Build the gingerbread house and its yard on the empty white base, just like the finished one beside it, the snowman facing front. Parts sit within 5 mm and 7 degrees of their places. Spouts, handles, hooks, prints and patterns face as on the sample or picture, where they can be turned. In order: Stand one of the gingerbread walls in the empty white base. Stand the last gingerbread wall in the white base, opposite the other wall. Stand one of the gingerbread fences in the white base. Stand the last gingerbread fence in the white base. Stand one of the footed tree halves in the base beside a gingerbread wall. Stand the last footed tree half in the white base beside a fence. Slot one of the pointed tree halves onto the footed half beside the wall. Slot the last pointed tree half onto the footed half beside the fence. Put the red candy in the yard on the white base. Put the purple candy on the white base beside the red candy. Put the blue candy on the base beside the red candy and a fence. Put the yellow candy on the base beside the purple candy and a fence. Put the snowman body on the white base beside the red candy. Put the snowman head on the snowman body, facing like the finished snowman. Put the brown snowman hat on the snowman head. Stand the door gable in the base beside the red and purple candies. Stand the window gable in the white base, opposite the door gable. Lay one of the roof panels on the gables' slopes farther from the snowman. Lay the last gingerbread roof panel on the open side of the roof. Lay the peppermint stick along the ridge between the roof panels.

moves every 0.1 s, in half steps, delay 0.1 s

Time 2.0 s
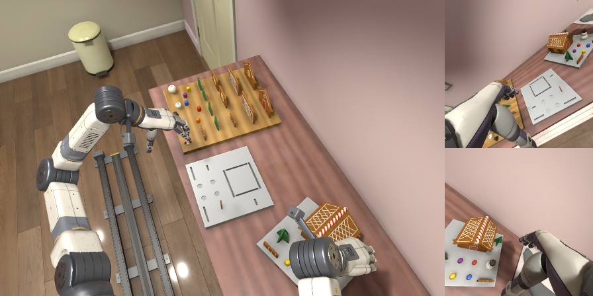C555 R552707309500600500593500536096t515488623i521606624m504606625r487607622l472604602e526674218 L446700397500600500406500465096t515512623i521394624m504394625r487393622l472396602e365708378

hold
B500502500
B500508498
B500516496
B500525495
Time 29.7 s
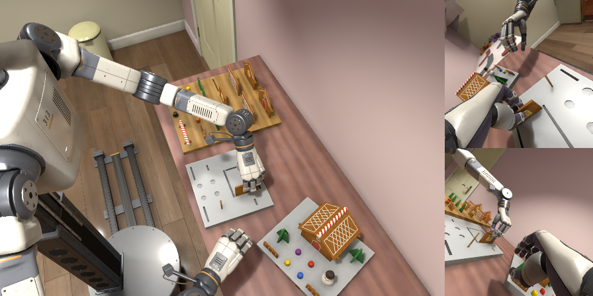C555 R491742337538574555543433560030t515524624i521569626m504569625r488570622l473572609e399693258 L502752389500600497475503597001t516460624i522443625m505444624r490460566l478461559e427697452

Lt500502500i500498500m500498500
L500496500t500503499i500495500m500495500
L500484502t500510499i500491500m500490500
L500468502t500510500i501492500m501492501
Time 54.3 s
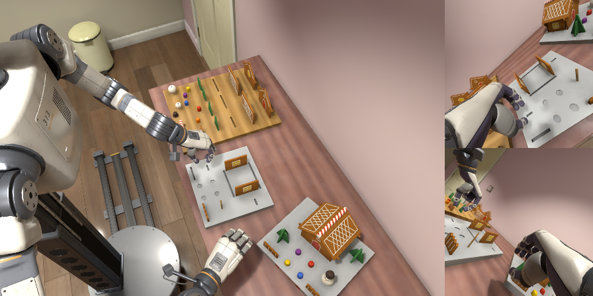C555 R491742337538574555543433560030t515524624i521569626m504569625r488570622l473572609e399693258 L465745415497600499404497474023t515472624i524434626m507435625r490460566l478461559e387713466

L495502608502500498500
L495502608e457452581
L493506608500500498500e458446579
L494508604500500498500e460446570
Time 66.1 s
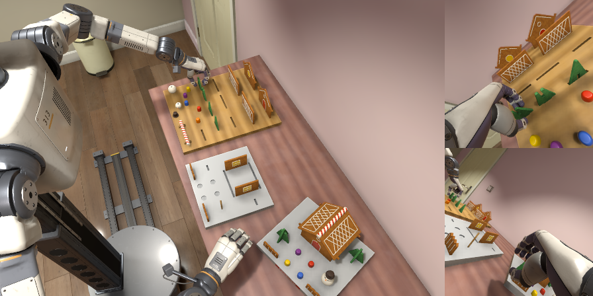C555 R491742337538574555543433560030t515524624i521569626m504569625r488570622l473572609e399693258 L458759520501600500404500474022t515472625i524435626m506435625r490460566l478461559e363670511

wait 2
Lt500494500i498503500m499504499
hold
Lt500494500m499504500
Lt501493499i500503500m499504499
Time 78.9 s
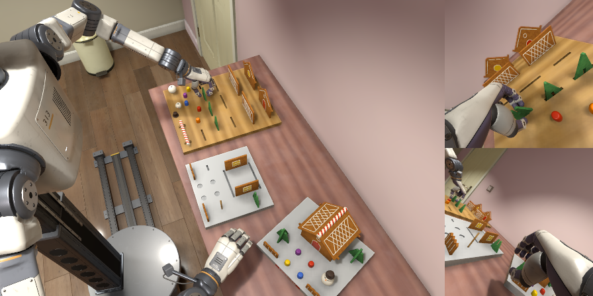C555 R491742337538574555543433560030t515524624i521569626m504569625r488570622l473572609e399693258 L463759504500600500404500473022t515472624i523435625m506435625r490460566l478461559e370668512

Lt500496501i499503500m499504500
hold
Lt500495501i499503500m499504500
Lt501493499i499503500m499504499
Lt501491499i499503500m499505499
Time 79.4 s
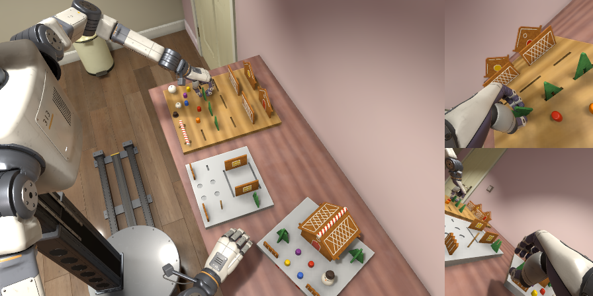C555 R491742337538574555543433560030t515524624i521569626m504569625r488570622l473572609e399693258 L463759505500600500404500473014t515467625i522438625m505439625r490460566l478461559e370668512

Lm500505499
Li500504500m500505499
Lt500496499i500504499m500505498
Lt500495498i500505499m500506497
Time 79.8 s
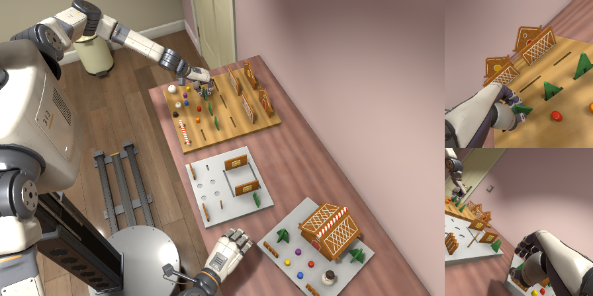C555 R491742337538574555543433560030t515524624i521569626m504569625r488570622l473572609e399693258 L463759505500600500404500473004t516461625i521442625m504444624r490460566l478461559e370668512

Li499505498m500506497
Lt499493498
Lt499490497i499505498m501506497
Lt499488496
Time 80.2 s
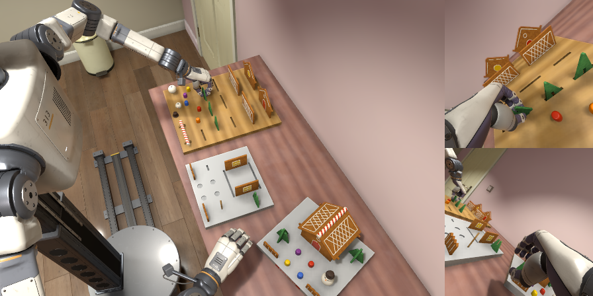C555 R491742337538574555543433560030t515524624i521569626m504569625r488570622l473572609e399693258 L463759505500600500404500473002t515462625i521444624m504446623r490460566l478461559e370668512

L500492500
L500478500e500478508
L500464500
L500460500
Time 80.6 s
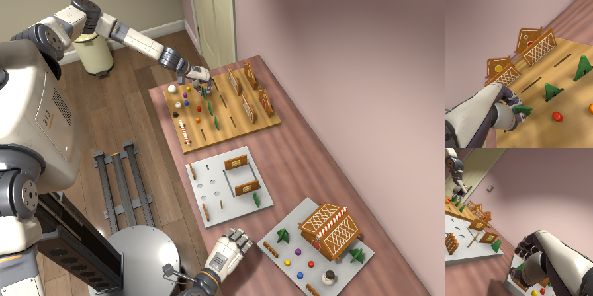C555 R491742337538574555543433560030t515524624i521569626m504569625r488570622l473572609e399693258 L463756505500600500404500473001t515461624i521444624m504446623r490460566l478461559e370666512

L500470500
L500484500
L500494500
hold
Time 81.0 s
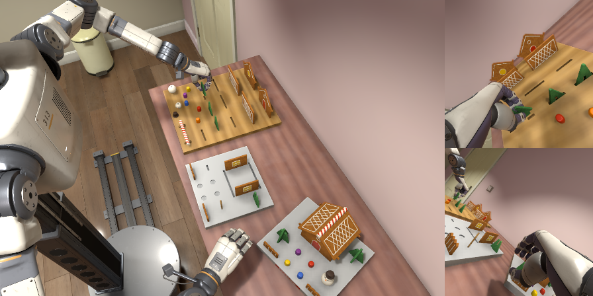C555 R491742337538574555543433560030t515524624i521569626m504569625r488570622l473572609e399693258 L463751504500600500404500473001t515461624i521444624m505446623r490460566l478461559e369662514

hold
hold
L501480494
L501462485
L502450463
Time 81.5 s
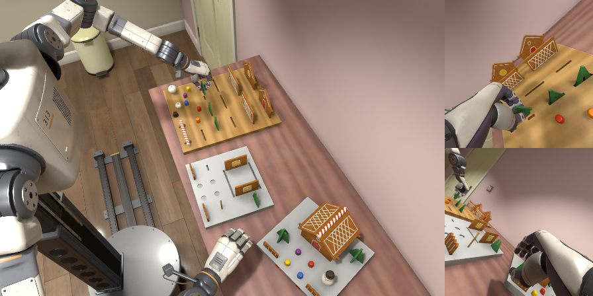C555 R491742337538574555543433560030t515524624i521569626m504569625r488570622l473572609e399693258 L463748504500600500404500474001t515461624i521444624m504446623r490460566l478461559e369661514

L502456436
L504468409498502500500
L506482396
L506494390498502500500
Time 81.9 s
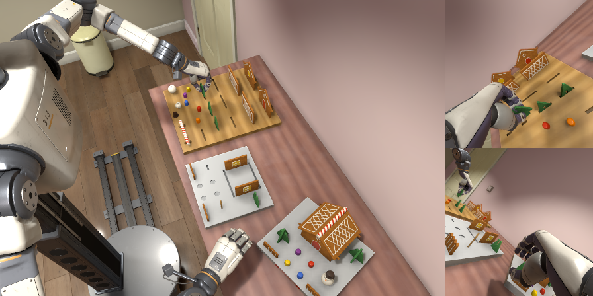C555 R491742337538574555543433560030t515524624i521569626m504569625r488570622l473572609e399693258 L464741490500600500403500474001t515461624i521444624m504446623r490460566l478461559e369660514

L504498390
L504502390498502500500
L504500390e537560471
L504500390498502500500
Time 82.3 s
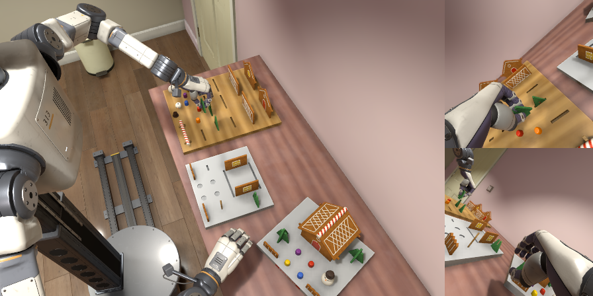C555 R491742337538574555543433560030t515524624i521569626m504569625r488570622l473572609e399693258 L465740468500600499403500475001t515461624i521444624m504446623r490460566l478461559e374671511

L506500388498504500500
L504502389
L505500392
L504500390500502500500e551562442
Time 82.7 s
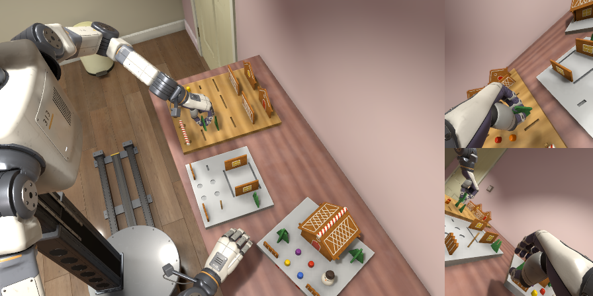C555 R491742337538574555543433560030t515524624i521569626m504569625r488570622l473572609e399693258 L466740446500600498403499477001t515461624i521444624m505446623r490460566l478461559e382684503

L505502392498502500500e552558437
L505510394498502500500e548556432
L505518401e541552427
L503534421
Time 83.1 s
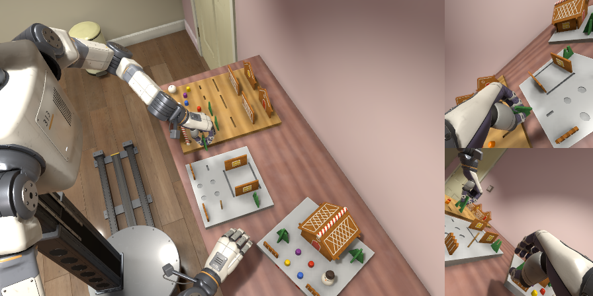C555 R491742337538574555543433560030t515524624i521569626m504569625r488570622l473572609e399693258 L467741425500600497402499478001t515461624i521444624m504446623r490460566l478461559e392696490

L503546448
L501546475
L498536492
L498520500
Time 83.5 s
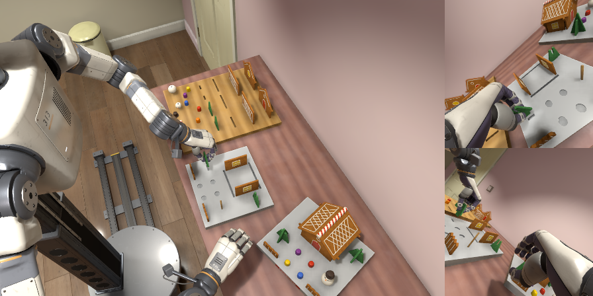C555 R491742337538574555543433560030t515524624i521569626m504569625r488570622l473572609e399693258 L468750415499600497402499478001t515461624i521444624m505446623r490460566l478461559e396703480

L500508502
hold
hold
L500500500
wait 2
L500512500500504500500
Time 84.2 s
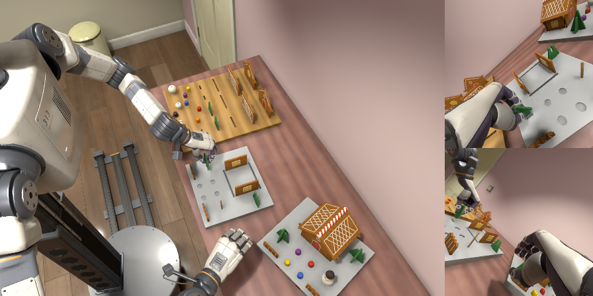C555 R491742337538574555543433560030t515524624i521569626m504569625r488570622l473572609e399693258 L468751415500600497402499478001t515461624i521444624m505446623r490460566l478461559e395703480

L498522500500508500500
L498524500
L500516500
L502512498
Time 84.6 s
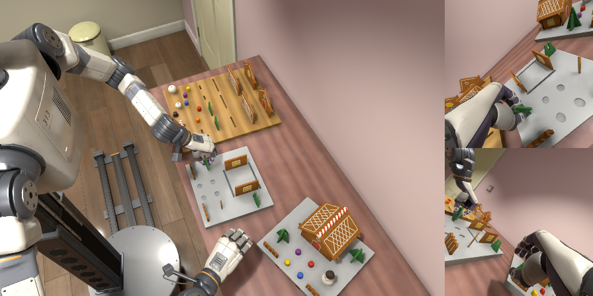C555 R491742337538574555543433560030t515524624i521569626m504569625r488570622l473572609e399693258 L468755415499600497402499481001t515461624i521444624m505446623r490460566l478461559e394703480

L500510500
L500512500
L500514500
L500512500
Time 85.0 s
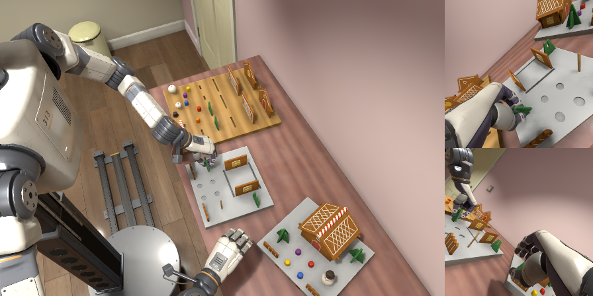C555 R491742337538574555543433560030t515524624i521569626m504569625r488570622l473572609e399693258 L468757415499600497402499481001t515461624i521444624m505446623r490460566l478461559e393704479

L500508500
hold
L500502500
hold
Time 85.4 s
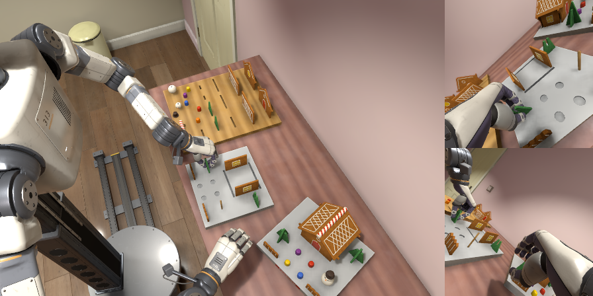C555 R491742337538574555543433560030t515524624i521569626m504569625r488570622l473572609e399693258 L468759415500600497402499481001t515461624i521444624m505446623r490460566l478461559e393704479

hold
hold
Lt499498499i500503499m500503499
L500500500t500499500i500501500m500501500
L500498500t500501500i500499500m500499500
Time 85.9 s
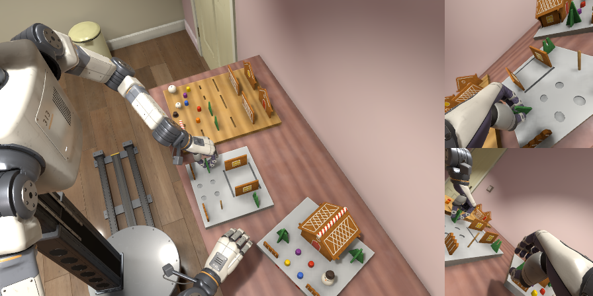C555 R491742337538574555543433560030t515524624i521569626m504569625r488570622l473572609e399693258 L468759415500600497402499481001t515461624i521444624m504446623r490460566l478461559e393704479

L500496500t500502500i500496500m500496500
L500486500t500504500i499495500m500495500
L500472500t500508499i501493500m501492501e512490508
L500454500t500506500i502497501m501495502
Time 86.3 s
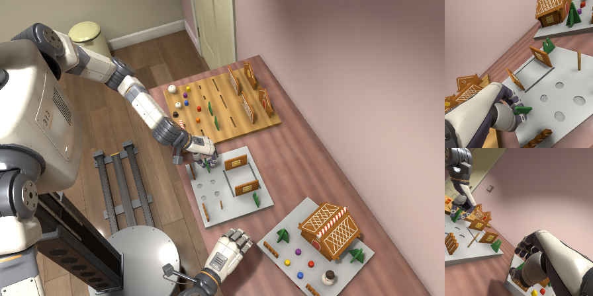C555 R491742337538574555543433560030t515524624i521569626m504569625r488570622l473572609e399693258 L468758415499600497402499481007t515464625i520441625m504443623r490460566l478461559e393704479

L500444500i503499501
L500446500m501499501
L502454500i501500500
L500472500
